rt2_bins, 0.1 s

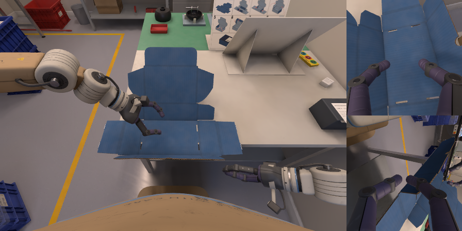R 206 -183 832, 25 77 -59, 18 56 81, 6, tips 0 -12 146, 0 11 146. L 357 48 895, 0 -66 -75, -99 13 -11, 50, tips 0 33 146, 0 -33 147. Base. Head 0 56. Camera 93 -1 1337, 56 0 -83, 0 -100 0

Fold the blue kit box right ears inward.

0 128 128 128 128 128 128 243 128 128 128 128 128 128 129 125 120 129 130 133 154 128 128 128 128 128 128 128 128 128 128 128
